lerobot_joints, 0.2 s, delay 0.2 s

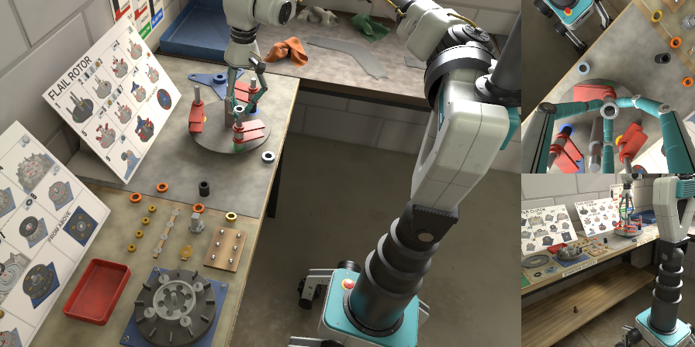R joints 106 44 -92 121 100 -89 57, 517 -119 970, 1 3 -100, 94 34 2, 21, tips 0 -15 199, 16 9 199, -15 9 199. Torso joints 307. Base. Camera 234 673 1624, 18 -66 -73, -95 -31 5
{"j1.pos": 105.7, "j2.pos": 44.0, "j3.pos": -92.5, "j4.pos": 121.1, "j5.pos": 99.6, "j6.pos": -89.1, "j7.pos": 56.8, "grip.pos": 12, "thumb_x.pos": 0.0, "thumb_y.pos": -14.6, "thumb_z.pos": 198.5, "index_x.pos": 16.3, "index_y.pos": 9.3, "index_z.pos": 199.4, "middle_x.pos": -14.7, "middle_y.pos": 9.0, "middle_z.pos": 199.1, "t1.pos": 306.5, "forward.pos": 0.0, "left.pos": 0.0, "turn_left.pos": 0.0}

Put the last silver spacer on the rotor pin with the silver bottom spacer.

{"j1.pos": 102.4, "j2.pos": 44.2, "j3.pos": -94.2, "j4.pos": 122.1, "j5.pos": 95.4, "j6.pos": -86.8, "j7.pos": 57.4, "grip.pos": 3, "thumb_x.pos": 0.0, "thumb_y.pos": -0.2, "thumb_z.pos": 193.8, "index_x.pos": -6.3, "index_y.pos": -2.2, "index_z.pos": 190.4, "middle_x.pos": 5.7, "middle_y.pos": -1.6, "middle_z.pos": 191.8, "t1.pos": 306.5, "forward.pos": 0.0, "left.pos": 0.1, "turn_left.pos": 0.0}
